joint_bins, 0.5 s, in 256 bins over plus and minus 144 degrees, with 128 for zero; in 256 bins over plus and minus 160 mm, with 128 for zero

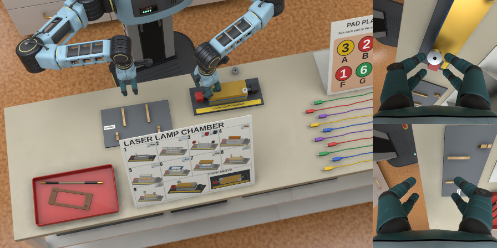R joints 100 62 -78 129 -73 103 -98, 350 -200 937, 0 0 -100, 98 -21 0, 70, tips 19 -43 131, 19 43 131, -19 43 131, -19 -43 131. L joints 104 26 -95 98 -78 90 85, 449 50 893, 0 0 -100, 97 24 0, 34, tips 19 25 131, 19 -25 131, -19 -25 131, -19 25 131. Torso joints 561. Base. Camera 1239 -310 2625, -36 13 -92, 36 93 -1

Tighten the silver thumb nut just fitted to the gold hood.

128 128 128 128 128 128 128 160 128 128 128 128 128 128 128 128 128 128 128 128 131 130 124 127 130 126 180 78 128 128 128 128 128 128 128 128 128 128 128 128 128 128 128 128
